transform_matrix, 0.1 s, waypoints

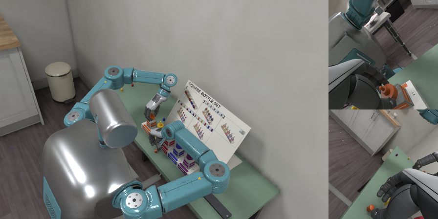R 406 63 52, 0 0 -100, 0 100 0, 25, tips 15 27 124, 24 67 125, 6 66 125. L 478 204 102, 0 -1 -100, 99 15 0, 24, tips 18 -28 124, 24 -68 125, 5 -64 125. Base. Camera -148 -657 1092, 47 58 -66, 81 -59 6
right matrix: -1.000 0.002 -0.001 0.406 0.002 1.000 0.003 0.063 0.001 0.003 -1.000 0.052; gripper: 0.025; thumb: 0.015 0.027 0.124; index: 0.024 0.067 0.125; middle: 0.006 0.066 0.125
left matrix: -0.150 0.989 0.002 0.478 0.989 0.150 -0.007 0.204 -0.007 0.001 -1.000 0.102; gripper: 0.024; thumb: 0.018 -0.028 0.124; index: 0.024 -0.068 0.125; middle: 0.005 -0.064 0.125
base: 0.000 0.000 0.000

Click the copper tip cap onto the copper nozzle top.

right matrix: -1.000 0.011 0.000 0.406 0.011 1.000 0.001 0.063 0.000 0.001 -1.000 0.053; thumb: 0.015 0.027 0.125; middle: 0.006 0.067 0.125
left matrix: -0.167 0.986 0.003 0.479 0.986 0.167 -0.007 0.205 -0.008 0.002 -1.000 0.102; gripper: 0.009; thumb: 0.013 -0.057 0.113; index: 0.022 -0.052 0.120; middle: 0.006 -0.051 0.119
